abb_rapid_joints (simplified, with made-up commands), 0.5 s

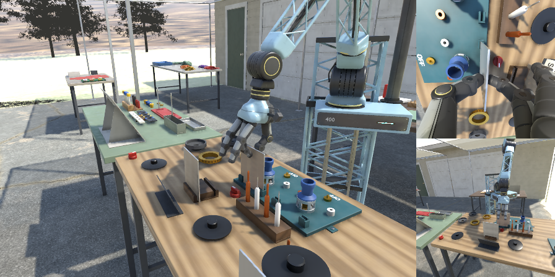R joints 6 26 -28 117 19 34 -5, 576 -301 1008, 9 -9 -99, 74 -66 12, 1, tips 0 -14 173, 30 96 176, 0 10 176, -30 95 176. Torso joints 534. Base. Camera 1430 -121 1362, -88 -34 -33, -36 93 -3
MoveAbsJ [5.9,26.2,-28.4,117.1,19.0,34.0,-4.7], v10, fine, tool0;
g_MoveTo 1.2;
Set_thumb [0.0,-14.3,173.3];
Set_index [30.3,96.5,176.0];
Set_middle [0.0,10.2,175.9];
Set_ring [-30.3,94.8,176.4];
Set_torso [533.6];
Set_base [0.0,0.0,0.0];

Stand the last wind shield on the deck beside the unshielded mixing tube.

g_MoveTo 10.8;
Set_thumb [0.0,-18.9,174.7];
Set_index [30.3,109.0,169.0];
Set_middle [0.0,16.2,176.4];
Set_ring [-30.3,108.3,169.4];
